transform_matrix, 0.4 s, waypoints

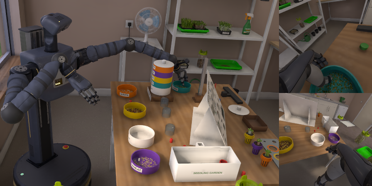R 440 -111 208, 0 34 -94, 100 0 0, 96, tips 15 -12 123, 21 106 124, 4 106 125, -13 107 122, -28 104 102. L 566 762 28, 37 -4 -93, 8 -99 8, 36, tips 15 -22 124, 21 -72 126, 4 -72 125, -12 -73 122, -28 -75 109. Base. Camera 1332 -1065 885, -48 76 -44, 82 56 8
right matrix: 0.001 1.000 0.003 0.440 0.940 -0.002 0.342 -0.111 0.342 0.003 -0.940 0.208; gripper: 0.096; thumb: 0.015 -0.012 0.123; index: 0.021 0.106 0.124; middle: 0.004 0.106 0.125; ring: -0.013 0.107 0.122; little: -0.028 0.104 0.102
left matrix: 0.923 0.084 0.374 0.566 0.108 -0.993 -0.044 0.762 0.368 0.082 -0.926 0.028; gripper: 0.036; thumb: 0.015 -0.022 0.124; index: 0.021 -0.072 0.126; middle: 0.004 -0.072 0.125; ring: -0.012 -0.073 0.122; little: -0.028 -0.075 0.109
base: 0.000 0.000 0.000

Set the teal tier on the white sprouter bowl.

right matrix: 0.001 1.000 0.003 0.440 0.940 -0.002 0.342 -0.111 0.342 0.003 -0.940 0.207
left matrix: 0.923 0.084 0.375 0.566 0.108 -0.993 -0.044 0.762 0.369 0.081 -0.926 0.028; gripper: 0.025; thumb: 0.015 -0.028 0.124; index: 0.021 -0.067 0.126; middle: 0.004 -0.067 0.125; ring: -0.012 -0.068 0.122; little: -0.028 -0.071 0.109
